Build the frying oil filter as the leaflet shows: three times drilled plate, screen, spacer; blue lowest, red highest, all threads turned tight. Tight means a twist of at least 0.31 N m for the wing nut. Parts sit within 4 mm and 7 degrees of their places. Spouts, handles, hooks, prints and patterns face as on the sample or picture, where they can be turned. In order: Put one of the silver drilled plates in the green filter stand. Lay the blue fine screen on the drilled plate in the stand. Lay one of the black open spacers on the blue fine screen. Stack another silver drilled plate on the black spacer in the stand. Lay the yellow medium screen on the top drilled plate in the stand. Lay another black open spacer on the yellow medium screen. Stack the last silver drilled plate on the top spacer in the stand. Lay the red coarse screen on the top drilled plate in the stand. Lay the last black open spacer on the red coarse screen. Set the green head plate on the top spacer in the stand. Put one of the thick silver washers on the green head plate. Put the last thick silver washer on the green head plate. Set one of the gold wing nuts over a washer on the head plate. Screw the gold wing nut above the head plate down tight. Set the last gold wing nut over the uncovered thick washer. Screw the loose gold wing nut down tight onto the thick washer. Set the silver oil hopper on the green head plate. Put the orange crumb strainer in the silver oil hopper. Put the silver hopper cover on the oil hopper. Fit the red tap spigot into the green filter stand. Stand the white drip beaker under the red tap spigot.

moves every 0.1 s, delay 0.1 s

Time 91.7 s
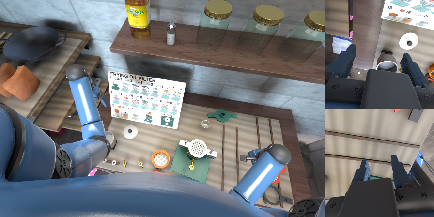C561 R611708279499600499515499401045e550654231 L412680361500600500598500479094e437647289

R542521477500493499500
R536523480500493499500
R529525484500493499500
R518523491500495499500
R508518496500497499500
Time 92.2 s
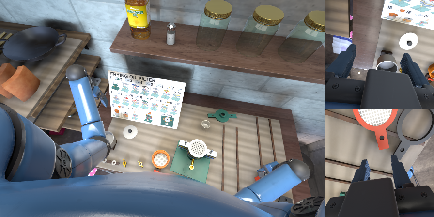C561 R630721268499600500528500404045e558654236 L412680361500600500598500479094e437647289

R502509499
hold
R500500500
hold
R500502500
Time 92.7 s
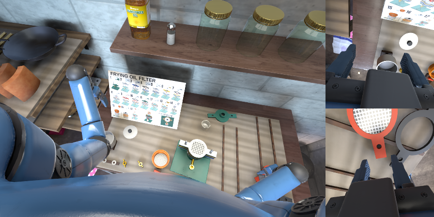C561 R631725267500600500529500404045e559653236 L412680361500600500598500479094e437647289

R500510499
R500519499
R500521499
R500519499
R500515500
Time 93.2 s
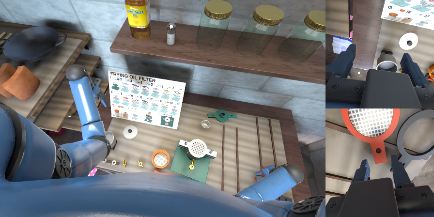C561 R631733267500600500529500404045e561653237 L412680361500600500598500479094e437647289

R500510500501499500460
R500505500501499500460
R500502500500500500460
hold
R500500500500500500463
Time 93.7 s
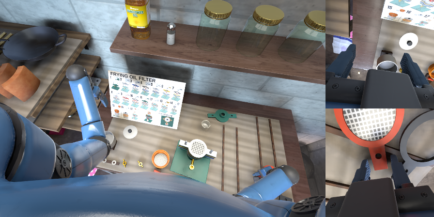C561 R631737267500600500530500405030e561653237 L412680361500600500598500479094e437647289

hold
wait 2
R500499500
R500492500500501500500
R498484501
R493475504500503500500
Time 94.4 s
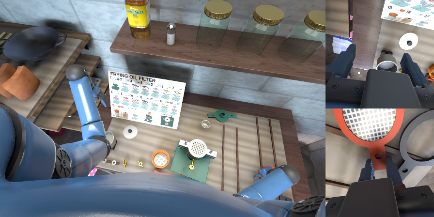C561 R631734267500600500529500404027e560653237 L412680361500600500598500479094e437647289

R486468508500506500500
R476466515501507500500
R468466520501508501500
R463467523501508501500
R461468523501507501500
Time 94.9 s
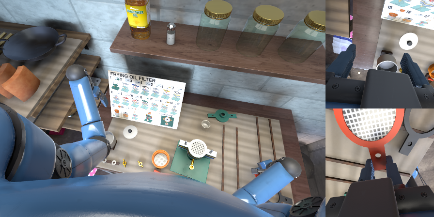C561 R619717275500600501518501402027e550654232 L412680361500600500598500479094e437647289

R460470523501507501500
R460471523501508501500
R459471521501508501500
R457472519501508501500
R456473517502507501500
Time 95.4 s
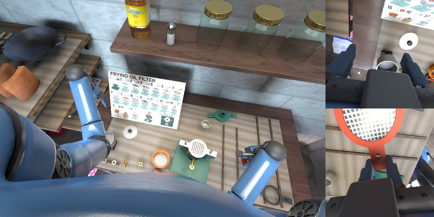C561 R597700287500600502503502400027e546653225 L412680361500600500598500479094e437647289

R455473515502507500500
R454474514502508500500
R452477514503508501500
R451482514503508501500
R449487515502508501500
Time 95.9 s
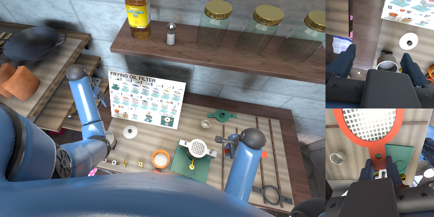C561 R572686296501600507489507401027e550652219 L412680361500600500598500479094e437647289

R448492515502508501500
R447496516502508500500
R447499516502508500500
R448501515502508501500
R451502514500507501500
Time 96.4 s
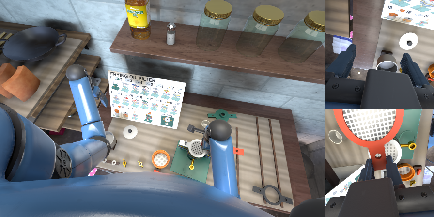C561 R544683304503599510474510404027e555653226 L412680361500600500598500479094e437647289

R456503512499506501500
R466504509499505501500
R478504506499503500500
R489502503
hold
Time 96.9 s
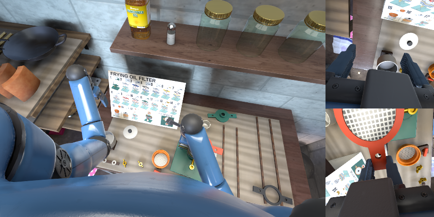C561 R526685310504600508465509407027e553654235 L412680361500600500598500479094e437647289

hold
hold
R500505500
R500510500
R500510500500500501500
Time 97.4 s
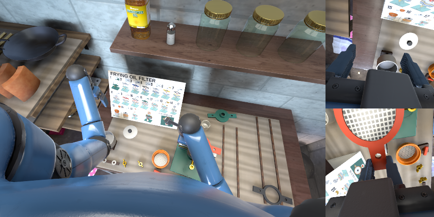C561 R525687310503600508465509407027e553654235 L412680361500600500598500479094e437647289

R501508500501500502500
R501507499501500503500
R501509498501501504500
R502512499
R502512499
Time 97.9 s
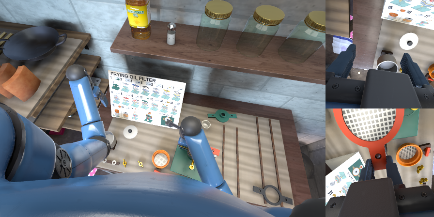C561 R525692310498599510465509407027e555654231 L412680361500600500598500479094e437647289

R501512499494500499500
R501511500490500497500
R501506501493500498500
hold
hold
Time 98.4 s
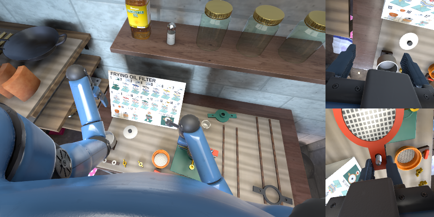C561 R525697310500600500465500406027e553654236 L412680361500600500598500479094e437647289

hold
R501505500
R501510499499500499513
R501508499
R501504500500500500500
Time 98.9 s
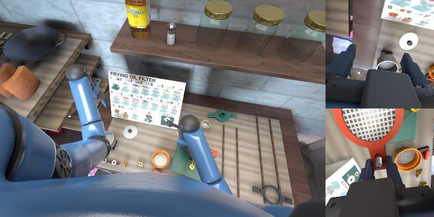C561 R525699310500600500465500406027e553654236 L412680361500600500598500479094e437647289

hold
hold
hold
R498498500
R492494503
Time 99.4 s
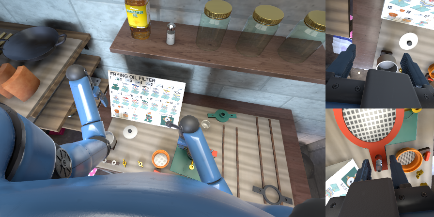C561 R525700310500600500465500406040e553654236 L412680361500600500598500479094e437647289

R488489505
R491485504
R499482500500500500506
R519486493
R539493486
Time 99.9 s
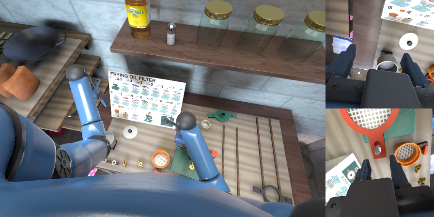C561 R523693311500600500465500406040e552654237 L412680361500600500598500479094e437647289

R549498482500500501500
R550500481
R550501482
R549502482
R549504483499499499500
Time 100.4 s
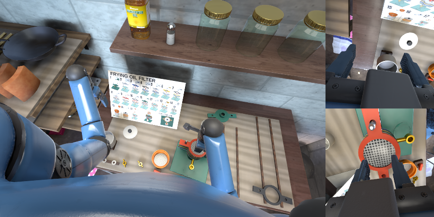C561 R549692301498600500465500406046e553653223 L412680361500600500598500479094e436647289

R549506483
R550508484499500500500
R550510485
R550512485499500500500
R550513484498500500500
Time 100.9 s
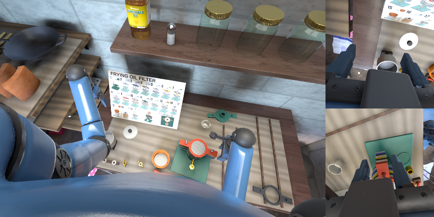C561 R576696292497600499466498406046e547652220 L412680361500600500598500479094e437647289

R549513484
R548514482499499499500
R546516479
R544517475
R541518471
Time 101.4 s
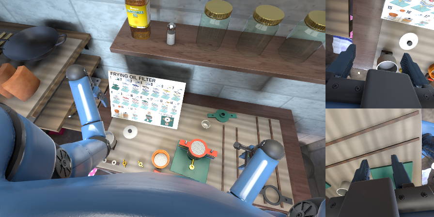C561 R602704280496600497466496406046e547653228 L412680361500600500598500479094e437647289

R538519468
R534521465500500499500
R531522465501500499500
R525525468501500498500
R518526473501500497500
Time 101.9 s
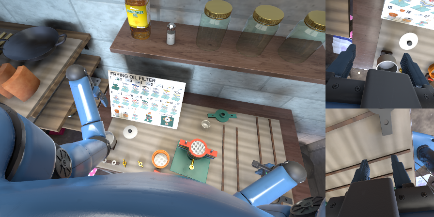C561 R620715262497600499466498406046e549654232 L412680361500600500598500479094e437647289

R510523482
R504518492501500498500
R502510498
hold
hold
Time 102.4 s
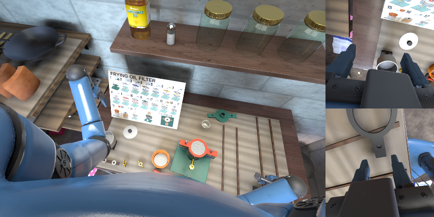C561 R624725256500600500466500406046e549654232 L412680361500600500598500479094e437647289

hold
R500511499500499500500
R500520498
R500521499
R500519500
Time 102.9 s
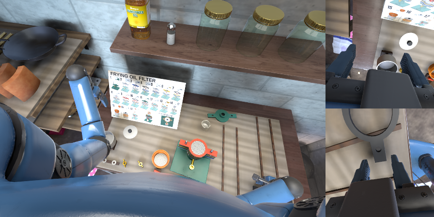C561 R624732255500600500467500406046e550654233 L412680361500600500598500479094e437647289

R500515500
R500510500500500500460
R500506500500500500460
R500502500500500500460
R500500500500500500460
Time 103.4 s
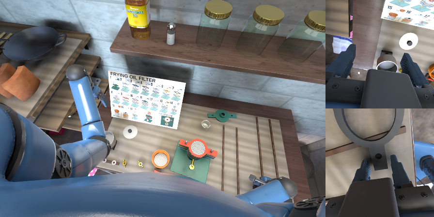C561 R624737255500600500467500406029e551654233 L412680361500600500598500479094e437647289

R500500500500500500471
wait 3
R500499499
R500492500
R499483502
R496475508499500500500
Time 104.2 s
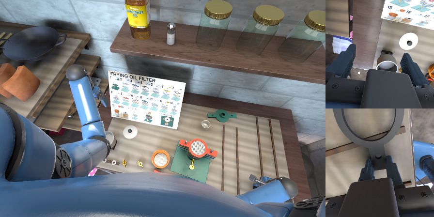C561 R624734255500600500467500406027e550654233 L412680361500600500598500479094e437647289

R492469516499500501500
R486466526
R480466534500500501500
R475467537
R472469536
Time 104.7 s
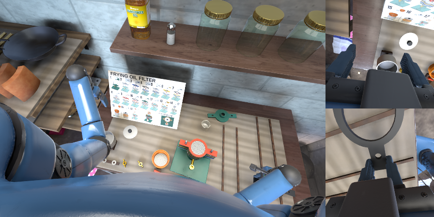C561 R617717268499600499467498406027e547653230 L412680361500600500598500479094e437647289

R468470533501501501500
R465471531
R462472527502500500500
R459472524503500500500
R456473520503500500500
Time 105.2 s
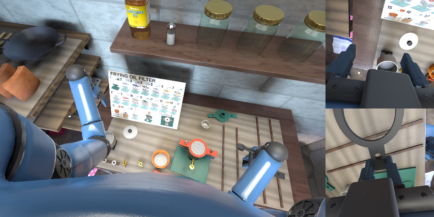C561 R598700286499600501466500406027e546653225 L412680361500600500598500479094e437647289

R454474517502500500500
R453475516503500500500
R453477514503500500500
R451481514503501500500
R449486515503501500500
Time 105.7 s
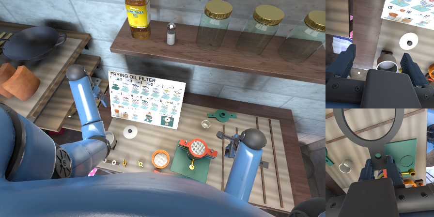C561 R573687295501600506466506406027e550652219 L412680361500600500598500479094e437647289

R448492516503500500500
R447496517
R446498517502500500500
R447500516
R450503515500500500500
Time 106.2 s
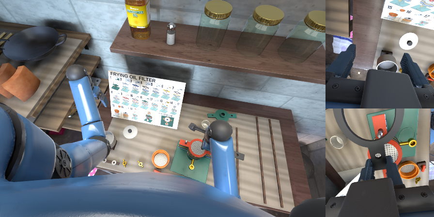C561 R544683304503599510466510407027e555653226 L412680361500600500598500479094e437647289

R456504513
R466504509499501500500
R478504506
R489502504499500501500
R497501501
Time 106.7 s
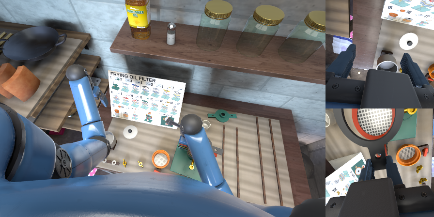C561 R525685309504600508465509407027e553654235 L412680361500600500598500479094e437647289

hold
hold
R500504500
R500509500
R500510500
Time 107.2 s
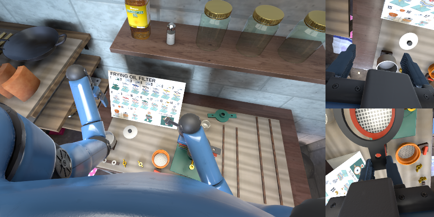C561 R525687310503600508465508407027e553654235 L412680361500600500598500479094e437647289

R501508500501500501500
R501508499502500503500
R501509499502500504500
R501512499
R501512499499501501500
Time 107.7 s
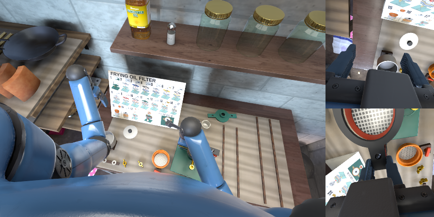C561 R525692310498599510465509407027e555654231 L412680361500600500598500479094e437647289

R501513499494500499500
R501513500490500498500
R501508501493500498500
R501502500497500499500
hold
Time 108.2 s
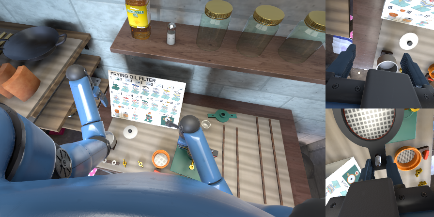C561 R525698310500600500465500406027e553654236 L412680360500600500598500479094e437647289

hold
R501500499500500500513
R501501499
hold
hold
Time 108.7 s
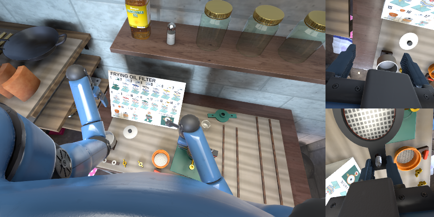C561 R525698310499600500465500406037e553654236 L412680361500600500598500479094e437647289

R500500500
R498499501
R492494503
R487490505
R485488507500496498500
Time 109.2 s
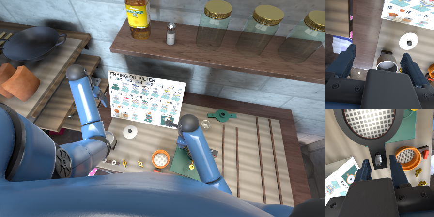C561 R523696311500600500465500406040e551654239 L412680361500600500598500479094e437647289

R487488511500492497516
R498492517499488496500
R510496524499485495500
R522500528499484495500
R531504528500484495500
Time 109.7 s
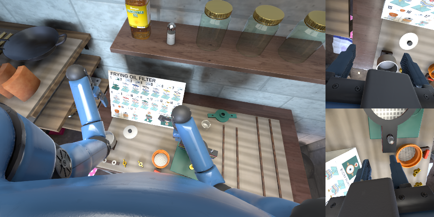C561 R523692320507600499486500401050e548652250 L412680361500600500598500479094e437647289

R537508527500483494500
R541510526500483493500
R543511526501483494500
R545512525502483494500
R545512524502484494500
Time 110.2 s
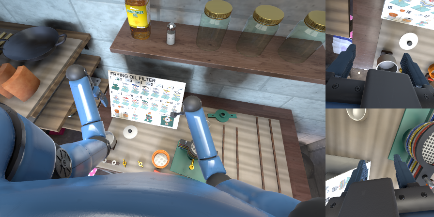C561 R544698335518598503518500402056e550651256 L412680361500600500598500479094e437647289

R545512524502484494500
R546513525503483494500
R546513524504483494500
R545513524504484494500
R544513525504484494500
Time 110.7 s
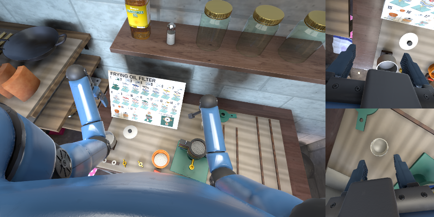C561 R570705348526596514548500412056e554650260 L412680361500600500598500479094e437647289

R544514525504483495500
R543515524504483495500
R540517522505483495500
R536518521505484496500
R528519517505485496500
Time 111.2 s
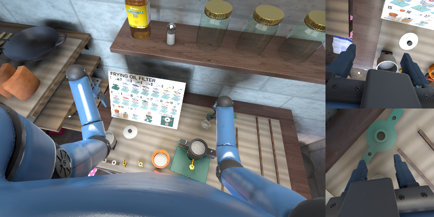C561 R593714361528592529573499432056e561647267 L412680361500600500598500479094e437647289

R519519513505486497500
R510516507504490498500
R504512503503494499500
R501507500502497499500
hold
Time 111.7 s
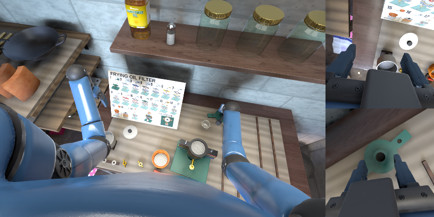C561 R601722366525588540585500447056e564646269 L412680361500600500598500479094e437647289

R499500499500500500500
hold
hold
R500500500
R501505503
R504514508
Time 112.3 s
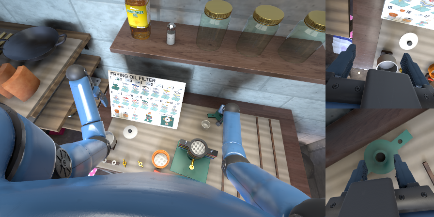C561 R601723366525588540585500447056e565645270 L412680361500600500598500479094e437647289

R505519508
R503520504
R501518501
R500514500500499500500
R500508500500499500460
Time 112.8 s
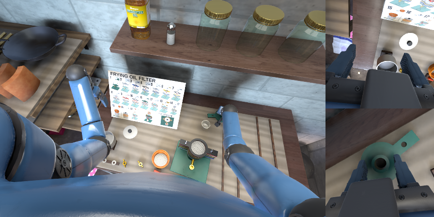C561 R603733368525588540585500448056e568640279 L412680361500600500598500479094e437647289

R500503500500500500460
R499501499500500500460
R499500499
R500500500500500500460
R500499501500500500464
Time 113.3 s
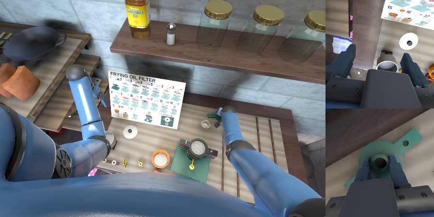C561 R603735368525588540586500448036e568639281 L412680361500600500598500479094e437647289

hold
hold
R500496500
R500489500500501500500
R497480500
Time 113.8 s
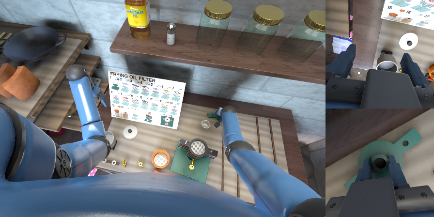C561 R602733368525589539585500448036e567640279 L412680360500600500598500479094e436647289

R492472499501502500500
R484467495502504500500
R474464492502504500500
R466466491502504500500
R462468492501504499500
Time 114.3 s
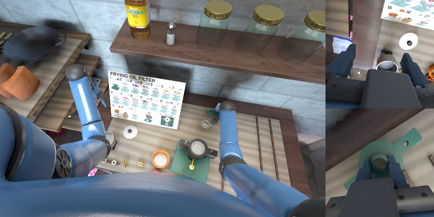C561 R591716365527588540582501442036e560648265 L412680361500600500598500479094e437647289

R461469492501504499500
R461470491502504500500
R463473491502504500500
R465475492501504500500
R472480494501503500500
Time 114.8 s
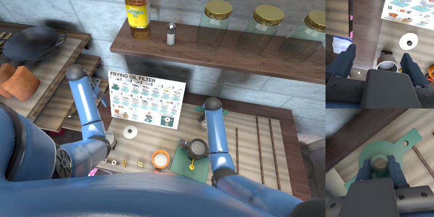C561 R571701361530587539577502436036e553650258 L412680361500600500598500479094e437647289

R480485496501502500500
R489491497
R496496499
hold
hold
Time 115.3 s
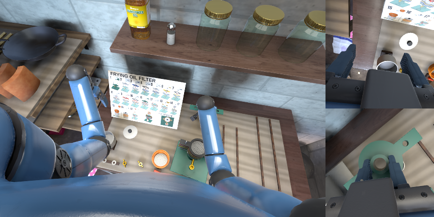C561 R565697360531587539576502435036e552651257 L412680361500600500598500479094e437647289

hold
R499498499 B498499500
B491494500
B481487500
B471481501
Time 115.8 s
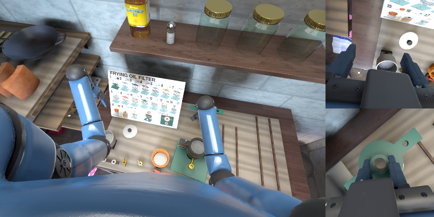C561 R566698358531587539576502435036e553650254 L412681359500600499598500479094e438647286

B463476501
B458473500
B455471500
B455471501
B458472501
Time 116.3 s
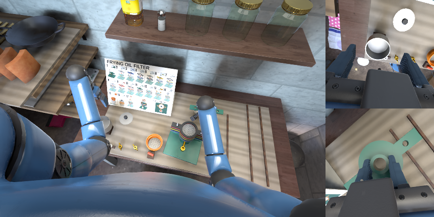C561 R565697360531587539576503435036e552651258 L412680361500600500598500479094e436647290

B463475500
B469479500
B476484501
B485491501
hold
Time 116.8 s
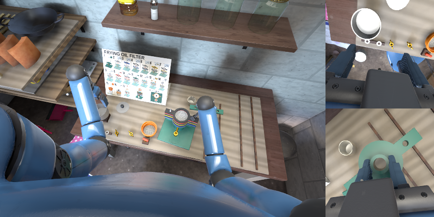C561 R565697360531587540576503435036e551651258 L411680361500600501598500479094e436647290

hold
hold
hold
hold
hold
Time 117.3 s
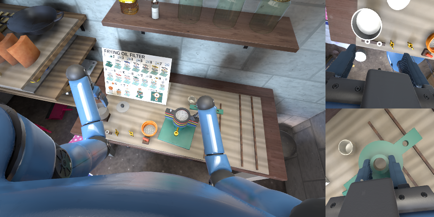C561 R565697359531587539576502435036e552650256 L412681360500600500598500479094e437647287

hold
hold
hold
hold
R499489501500501500500
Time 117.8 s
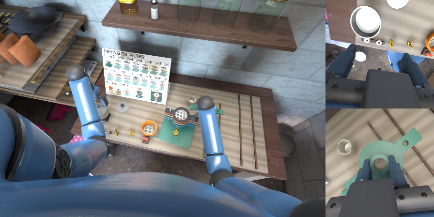C561 R565697360531587539576502435036e552651257 L412680360500600500598500479094e437647289

R499476501501503500500
R495464501502504500500
R487459499502504499500
R473465494502505499500
R459477489501505500500
